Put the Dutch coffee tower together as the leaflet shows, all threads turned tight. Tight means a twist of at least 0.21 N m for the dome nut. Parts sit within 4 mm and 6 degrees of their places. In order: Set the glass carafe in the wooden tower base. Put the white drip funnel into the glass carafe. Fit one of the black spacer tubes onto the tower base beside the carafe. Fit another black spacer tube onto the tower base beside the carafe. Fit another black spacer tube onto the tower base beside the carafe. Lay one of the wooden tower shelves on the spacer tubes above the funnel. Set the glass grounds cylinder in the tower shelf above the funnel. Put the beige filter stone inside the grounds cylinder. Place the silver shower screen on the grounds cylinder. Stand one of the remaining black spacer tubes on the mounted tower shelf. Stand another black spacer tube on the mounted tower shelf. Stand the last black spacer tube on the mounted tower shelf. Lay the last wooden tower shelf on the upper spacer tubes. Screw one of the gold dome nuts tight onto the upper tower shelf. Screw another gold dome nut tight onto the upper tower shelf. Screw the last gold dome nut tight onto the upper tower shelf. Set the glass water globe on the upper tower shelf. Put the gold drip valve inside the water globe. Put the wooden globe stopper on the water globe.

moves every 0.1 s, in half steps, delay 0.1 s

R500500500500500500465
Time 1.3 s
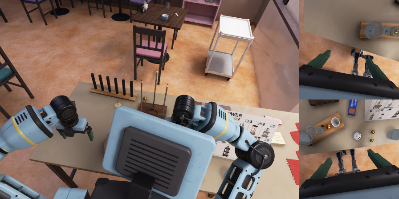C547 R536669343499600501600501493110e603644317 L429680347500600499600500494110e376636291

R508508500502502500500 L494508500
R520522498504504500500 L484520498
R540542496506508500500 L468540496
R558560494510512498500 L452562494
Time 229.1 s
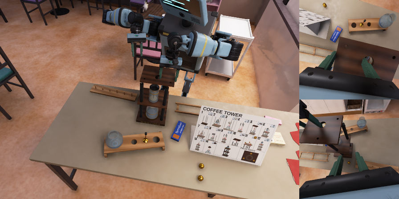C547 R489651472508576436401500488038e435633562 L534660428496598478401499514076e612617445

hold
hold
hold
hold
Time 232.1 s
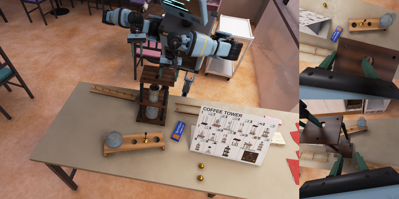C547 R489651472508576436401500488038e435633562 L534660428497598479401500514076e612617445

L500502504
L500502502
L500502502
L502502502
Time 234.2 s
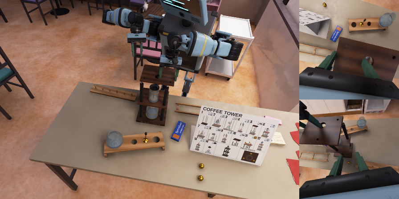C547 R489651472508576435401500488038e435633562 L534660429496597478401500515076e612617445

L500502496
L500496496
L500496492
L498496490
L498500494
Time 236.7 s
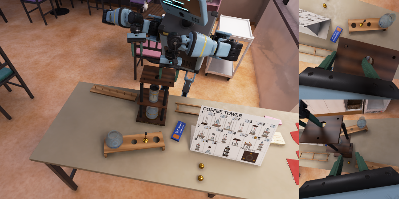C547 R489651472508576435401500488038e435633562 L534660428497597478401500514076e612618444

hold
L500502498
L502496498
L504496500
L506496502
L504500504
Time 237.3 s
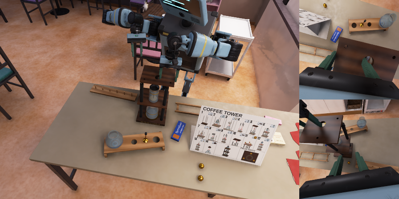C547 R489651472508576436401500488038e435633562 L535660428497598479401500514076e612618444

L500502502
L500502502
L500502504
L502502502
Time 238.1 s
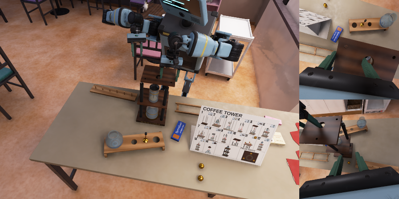C547 R489651472508576436401500488038e435633562 L535660428497598478401500514076e613618444

L496502496
L494502500
L494502502
L496502504
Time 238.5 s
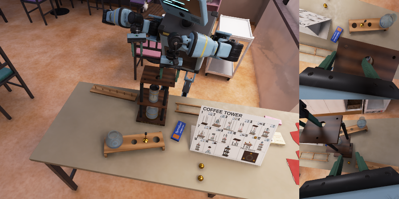C547 R489651472508576436401500488038e435633562 L535660428497598478401500514076e612618444

L498502506
L502502506
L504502504
L504502500
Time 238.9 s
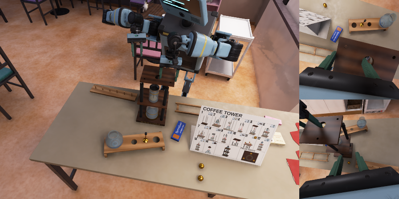C547 R489651472508576436401500488038e435633562 L535660429497598478401500514076e612618444

L502504496
L500506496
L500508496
hold
hold
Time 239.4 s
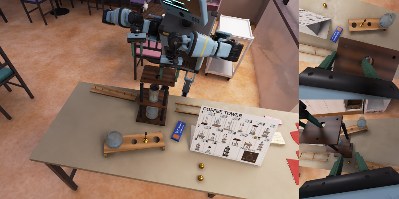C547 R489651472508576435401500488038e435633562 L535660429496597478401500515075e613618444

L500502496
L500496496
L496496498
L490496502
L492500504
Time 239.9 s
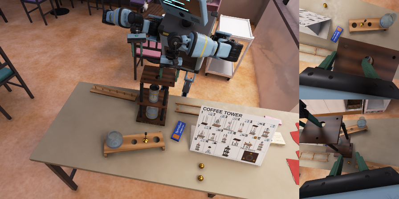C547 R489651472508576436401500488038e435633562 L535660428497598479401500514075e612618444

L498502502
hold
L502502502
L502502502
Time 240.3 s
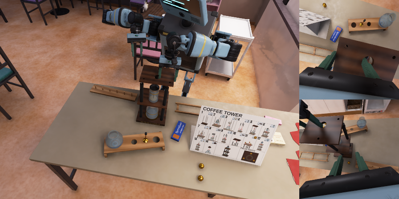C547 R489651472508576436401500488038e435633562 L534660428497598478401500514075e611618444

L504502500
L504502496
L502502494e500496502
L498502494
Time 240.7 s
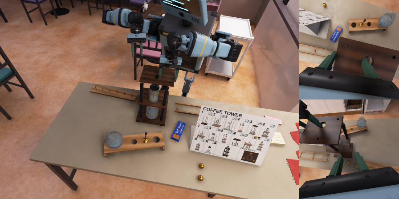C547 R489651472508576436401500488038e435633562 L534660428497598478401500514075e612618444

L494502496
L492502500
L494502502
L496502504
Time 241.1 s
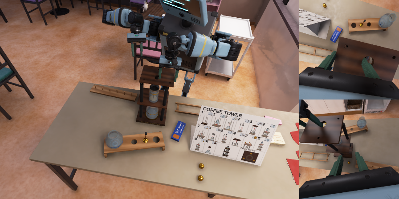C547 R489651472508576436401500488038e435633562 L534660428497598478401500514076e611618445

L498502506
L500502506
L504502504
L504502500
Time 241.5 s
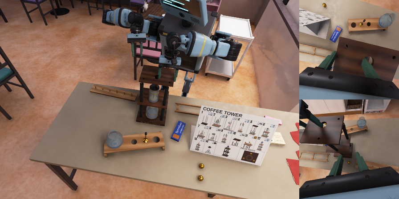C547 R489651472508576436401500488038e435633562 L533660428497598478401500514076e611618445

L502504498
L500506496
L500508498
hold
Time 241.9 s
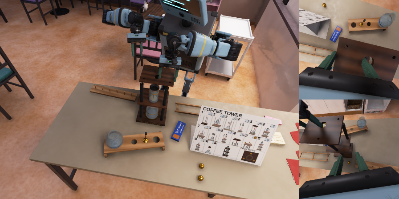C547 R489651472508576436401500488038e435633562 L534660429497598478401500514075e611618445

hold
L500502498
L500496498
L500484498
L500472500
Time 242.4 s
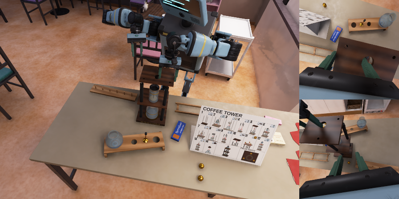C547 R489651472508576436401500488038e435633562 L534660428497598478401500514075e611618445

L500474502
L500484500
L500492500
L500496500
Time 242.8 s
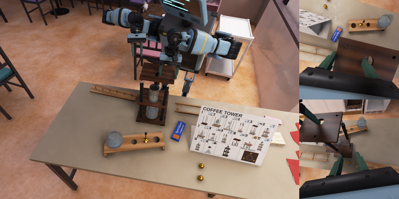C547 R489651472508576436401500488038e435633562 L534656428497598478401500514075e610616446

hold
hold
L490500476
L480500452
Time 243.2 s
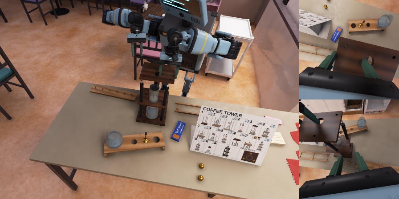C547 R489651472508576436401500488038e435633562 L533655428497598478401500514075e610616446

L476500444502500500500
L478498448e466504510
L488500470500500502500
L496498492
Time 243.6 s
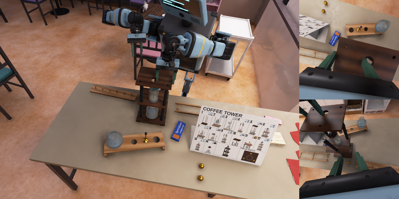C547 R489651472508576436401500488038e435633562 L529655416497598479401500514075e603618447

hold
L500498500
hold
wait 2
L500500508
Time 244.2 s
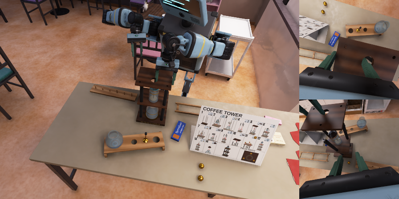C547 R489651472508576436401500488038e435633562 L529655416497598479401500514075e603618447

L502502518
L504504532
L506508542500500500500
L508510548
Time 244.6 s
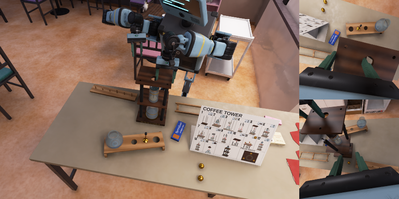C547 R489651472508576436401500488038e435633562 L529656421497598479401500514075e605618447

L508510546500500500500
L504510532
L502510516
L500508506
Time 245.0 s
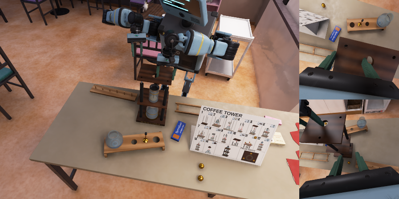C547 R489651472508576436401500488038e435633562 L530659429497598478401500514075e608617446

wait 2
L500498500
hold
L500500500
L500502500
L500506500e502498500
